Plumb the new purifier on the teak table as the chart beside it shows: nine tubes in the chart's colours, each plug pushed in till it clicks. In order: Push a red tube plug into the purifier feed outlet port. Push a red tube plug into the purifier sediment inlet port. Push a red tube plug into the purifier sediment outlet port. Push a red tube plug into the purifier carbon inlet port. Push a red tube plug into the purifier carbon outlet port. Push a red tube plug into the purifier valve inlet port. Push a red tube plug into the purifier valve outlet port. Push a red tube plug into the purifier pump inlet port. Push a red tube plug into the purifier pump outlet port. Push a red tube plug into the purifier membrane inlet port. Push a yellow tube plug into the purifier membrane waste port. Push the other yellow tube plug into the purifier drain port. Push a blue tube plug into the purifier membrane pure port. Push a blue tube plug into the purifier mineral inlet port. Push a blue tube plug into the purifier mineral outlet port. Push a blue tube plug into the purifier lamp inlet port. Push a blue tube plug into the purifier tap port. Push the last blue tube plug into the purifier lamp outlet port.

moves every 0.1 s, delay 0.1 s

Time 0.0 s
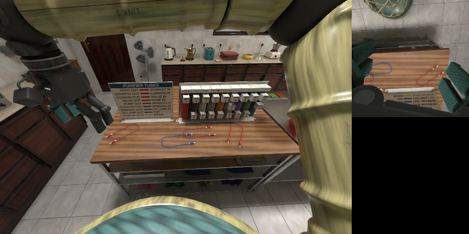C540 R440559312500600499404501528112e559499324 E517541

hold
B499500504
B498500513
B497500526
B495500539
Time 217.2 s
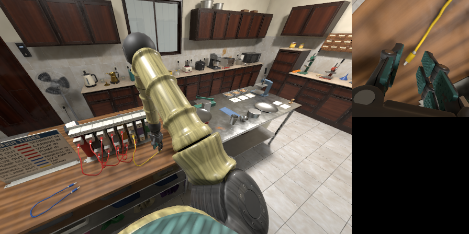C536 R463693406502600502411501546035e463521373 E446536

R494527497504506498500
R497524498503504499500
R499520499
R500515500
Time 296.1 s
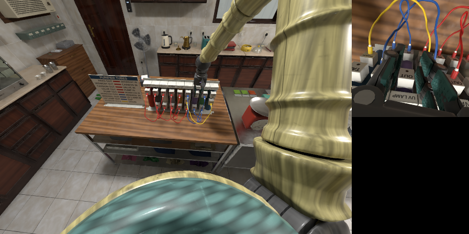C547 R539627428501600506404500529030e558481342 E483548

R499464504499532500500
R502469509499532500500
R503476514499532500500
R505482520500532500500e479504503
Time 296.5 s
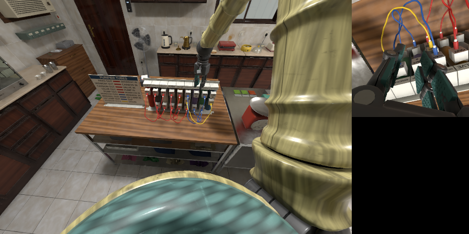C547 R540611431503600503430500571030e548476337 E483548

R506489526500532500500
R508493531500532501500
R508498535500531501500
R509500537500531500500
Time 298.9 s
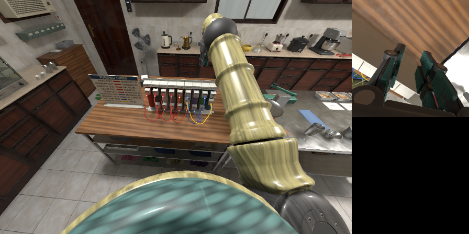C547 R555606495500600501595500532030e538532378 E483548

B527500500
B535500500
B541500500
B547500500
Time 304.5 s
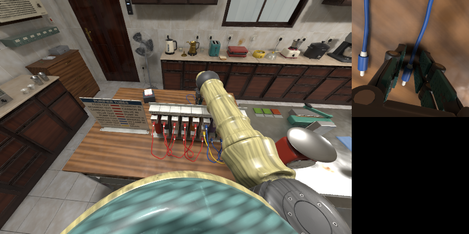C547 R558705485500600500594500533026e540583384 E483548

hold
hold
hold
hold
R499485499
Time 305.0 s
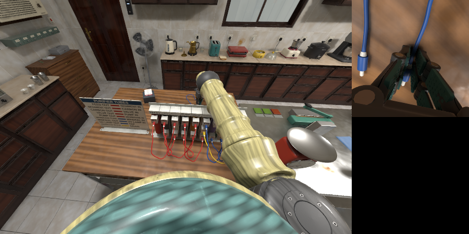C547 R558705485500600500594500533013e540583384 E483548

R499469497
R499452495
R499443493
R499436493
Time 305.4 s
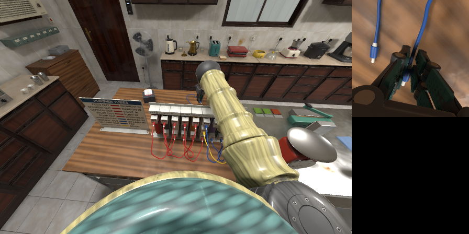C547 R558687483500600501594500533013e537564383 E483548

R499435493
R500434493
R500434493
R499433493499499500500
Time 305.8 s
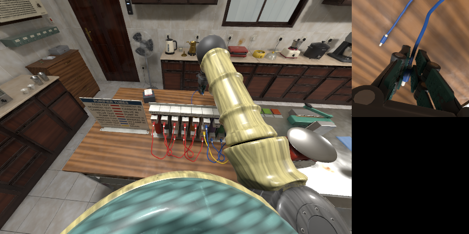C547 R558658480500600500594500533013e534540378 E483548

R499433493499498500500e494457484
R499434493499494500500e496460484
R499435495499488500500
R499437497499481500500
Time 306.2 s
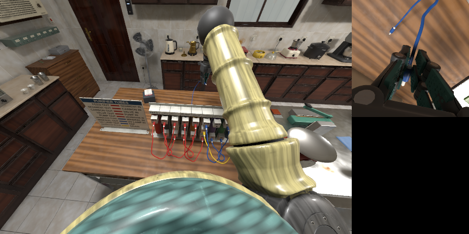C547 R557630478500600500590500543013e533521371 E483548

R500441498500474500500
R500446499500471500500
R500449500499470500500
R499451500499469500500
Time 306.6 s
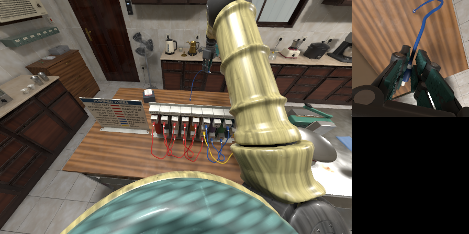C547 R557608477500600500569500572013e536511366 E483548

R500452500500470500500
R499451500500470500500
R500450499500470500500
R499451499500470501500
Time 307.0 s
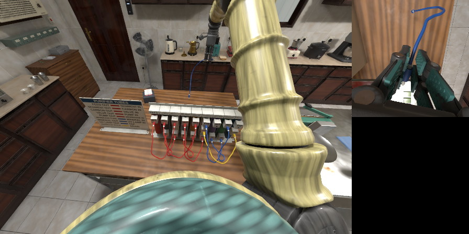C547 R557584477500600500523500597013e544501360 E483548

R499452499499470500500
R500452499499470500500
R501453499500469500500
R504456496500469500500
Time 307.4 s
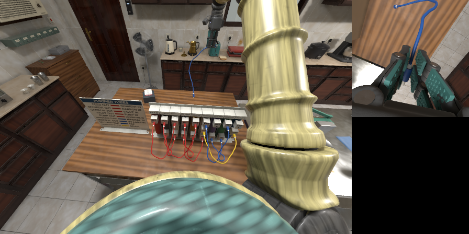C547 R557563477500600500476500597013e550496357 E483548

R508460491500470500500
R513464486500470500500
R517468482499470500500
R522473478499470500500
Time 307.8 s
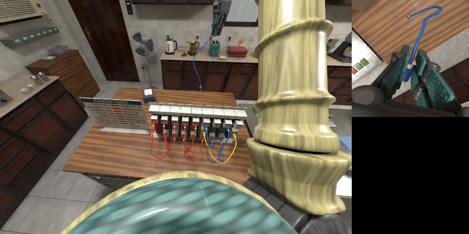C547 R563546472500600500434500576013e558490351 E483548

R526477474500470500500
R529479471500470500500
R530481469499470500500
R528484471499473500500
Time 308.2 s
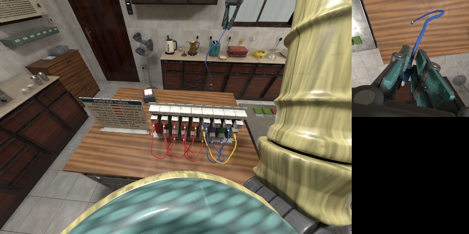C547 R576537460500600500408500538013e571479339 E483548

R525487475499477500500
R520489480499481500500
R514491485499485500500
R507495492500492499500
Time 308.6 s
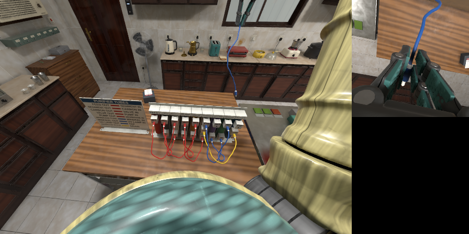C547 R585532451499600500400499508013e581475331 E483548

R501498497
R499499500
hold
hold
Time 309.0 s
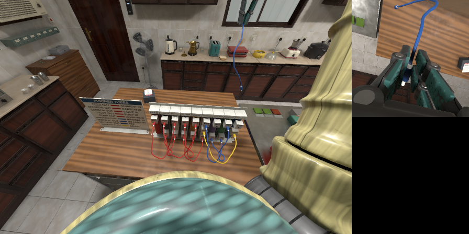C547 R586532451500600500400500507013e582474330 E483548

hold
hold
hold
hold
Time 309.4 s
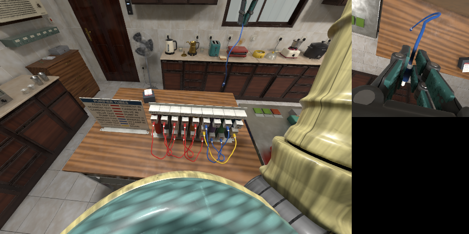C547 R586532451500600500400500507013e581474330 E483548

hold
hold
hold
hold
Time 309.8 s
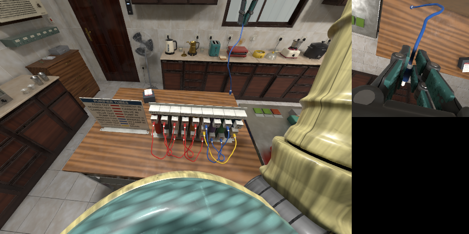C547 R586532451500600500400500507013e581474330 E483548

B496500500
B486500500
B475500500
B464500500
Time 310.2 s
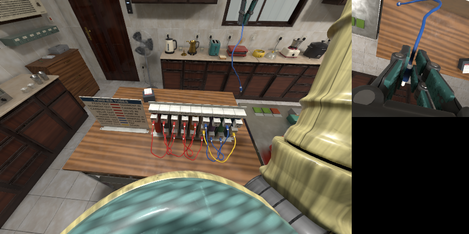C547 R586533451500600499400500507013e581474329 E483548

B455500500
B448500501
B441500501
B437500500
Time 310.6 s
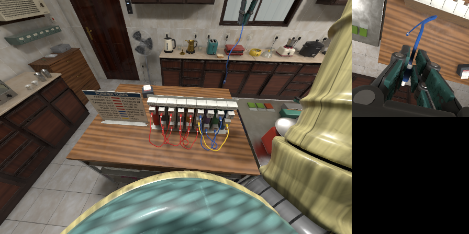C547 R586532451500600500400500507013e582474329 E483548

B435500500
B435500500
B438500500
B443500500
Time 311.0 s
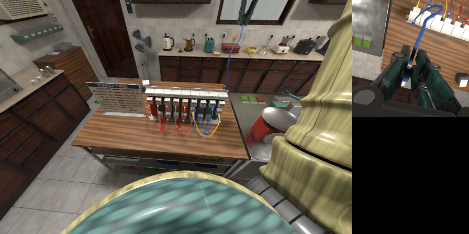C547 R586532451500600500400500507013e581474330 E483548

B449500500
B457500500
B468500500
B479500500
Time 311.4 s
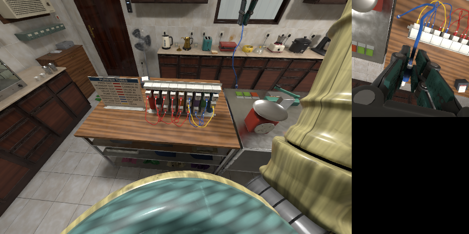C547 R586532451500600501400500507013e581474331 E483548

R497502503499500500500 B490500500
hold
hold
hold
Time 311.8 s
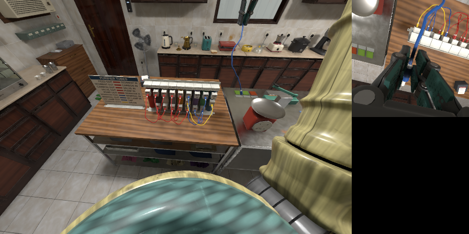C547 R586533451500600500400500507013e582474329 E483548

hold
hold
hold
R499500501
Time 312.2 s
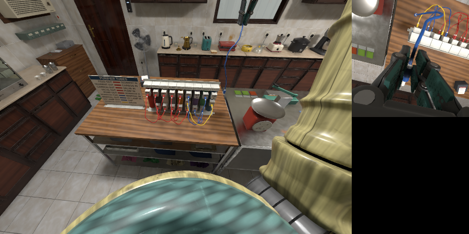C547 R586532451500600500400500507013e581474330 E483548

hold
hold
hold
hold
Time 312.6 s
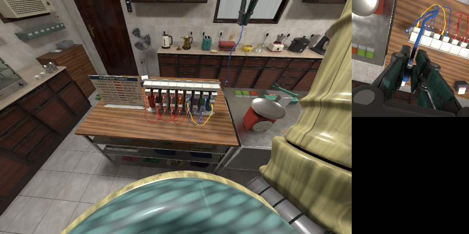C547 R586532451500600500400500507013e581474330 E483548

hold
hold
hold
hold
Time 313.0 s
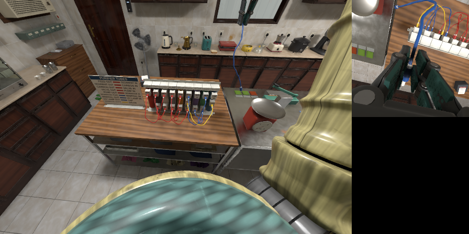C547 R586532451500600500400500507013e581474330 E483548

hold
hold
hold
R499511492
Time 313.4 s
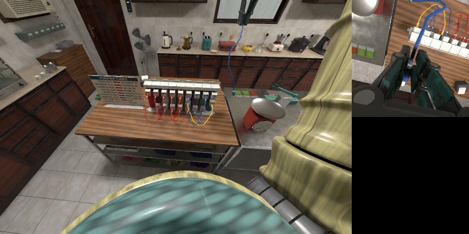C547 R586532451500600500400500507013e581474330 E483548

R498524483
R498535473
R497543467
R497549464
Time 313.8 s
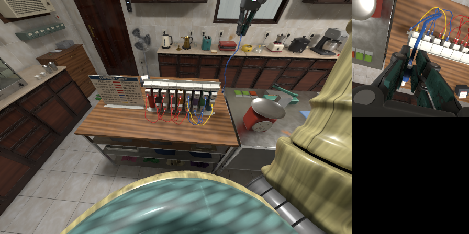C547 R586548440500600500400500507013e584469321 E483548

R497551463
R497552463
R498552464e509495486
R498553467e509499492
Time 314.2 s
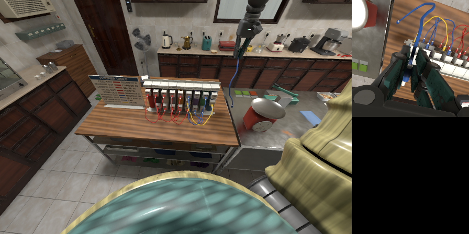C547 R585571424500600500400500507013e588466313 E483548

R498556472e506502500
R498559480e504507510
R498562487e503511519
R499564494e503517527
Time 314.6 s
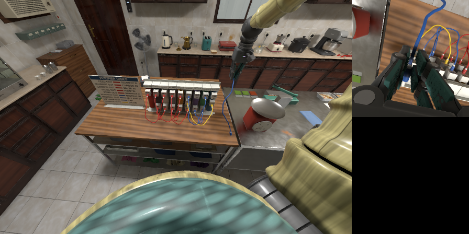C547 R585598414500600500400500507013e590469317 E483548

R500563499e502521533
R498562502e499524536
R494562502e496526537
R484558501e490525536
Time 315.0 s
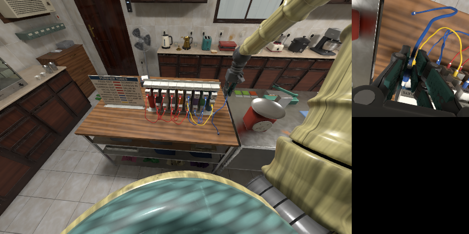C547 R584626414500600499400500507013e589479333 E483548

R475551500e483523534
R475543501e482521530
R480535505e487521525
R490524510
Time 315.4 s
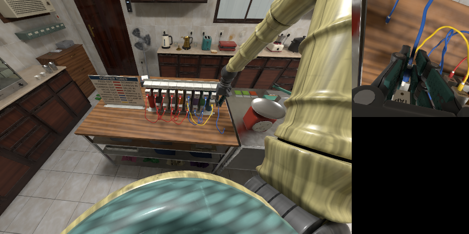C547 R575645415500600499400500507013e584487344 E483548

R498514512
R501506508
hold
hold
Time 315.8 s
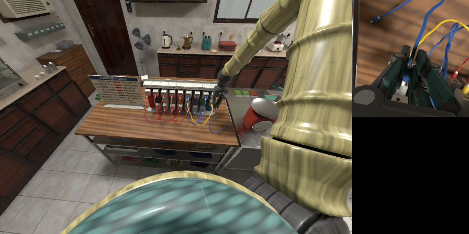C547 R574650418500600499400500507013e582493350 E483548

hold
hold
hold
hold
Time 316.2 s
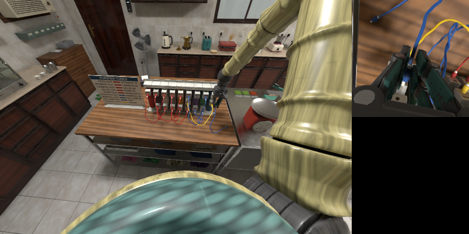C547 R574650419500600500400500507013e582493350 E483548

R500500503
R501500507
R501500511
R501500512500499500500
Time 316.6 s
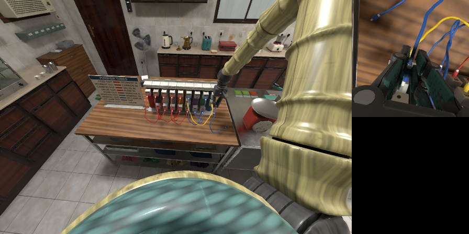C547 R574650422500600500400500507013e582495352 E483548

R501500511
R500500509
R500499508
R500499506
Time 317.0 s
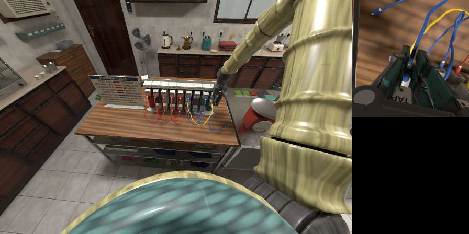C547 R575651426500600500400500506013e582497353 E483548

R500499505
R500499505
R500499507
R500500508
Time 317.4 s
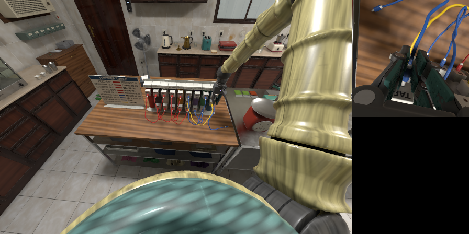C547 R575650429500600500400500506013e582498354 E483548

R501500511
R501499514
R501499511
hold
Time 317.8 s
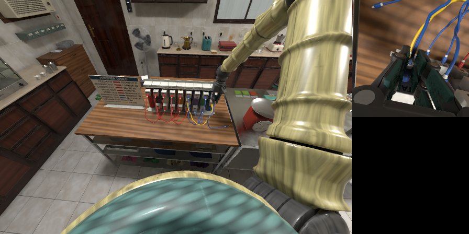C547 R575650433500600498400500506013e583500356 E483548

R500500503
R500500501
hold
hold
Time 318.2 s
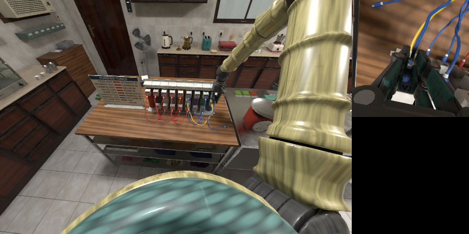C547 R575650432500600500400500506013e583500356 E483548

R500500500
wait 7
R500500500500500500517
hold
hold
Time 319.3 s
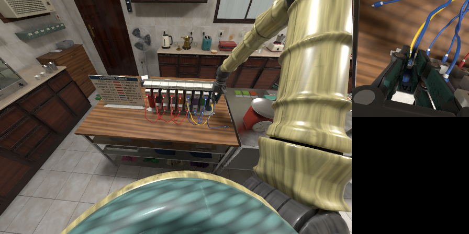C547 R575651432500600500400500506021e583500356 E483548

hold
R499496498
R499483496
R502472492500502500500
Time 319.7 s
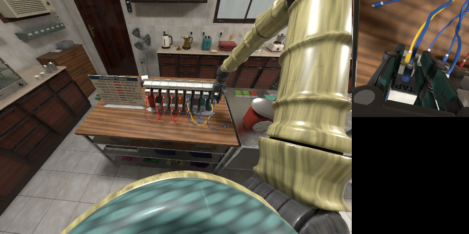C547 R575649432500600500400500506030e583498354 E483548

R514471484500507500500
R528477477499512499500
R543487472499519500500
R554498469500525500500
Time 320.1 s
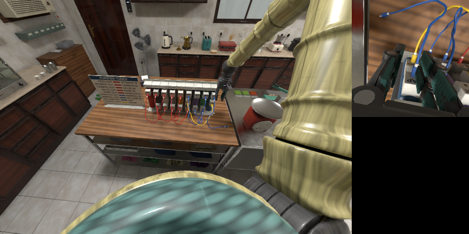C547 R582639426500600500401500516030e585490347 E483548

R557507468500528500500
R550516471500529500500
R531535480500530499500
R512552489499530499500
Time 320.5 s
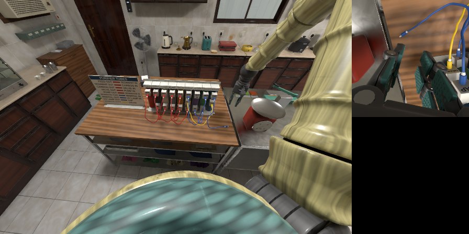C547 R607643412499600500419499559030e592490344 E483548

R499560497499527499500
R494560501500523499500
R493554500501518500500e496538530
R495546499501512500500e501535523
